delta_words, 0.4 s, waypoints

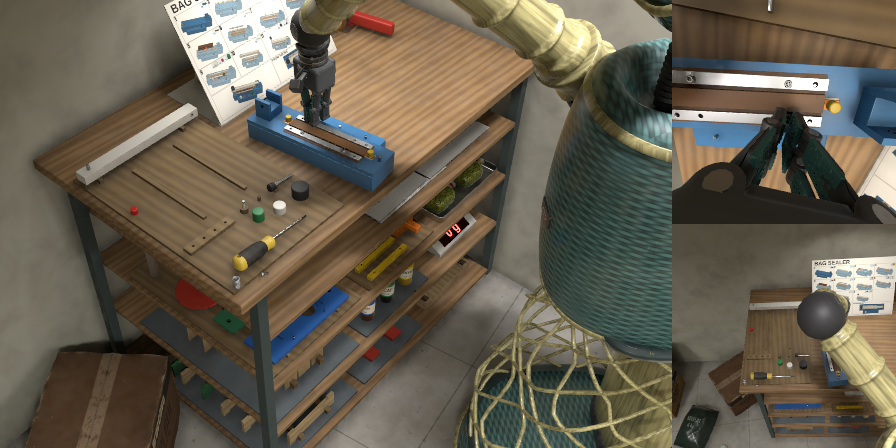R -38 1193 1566, 4 100 3, -67 0 74, 7. Base. Camera 1276, 0 70 71, 100 0 0

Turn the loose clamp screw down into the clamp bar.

R right 1 up 4 near 3 cw 15 close 7 B500500500
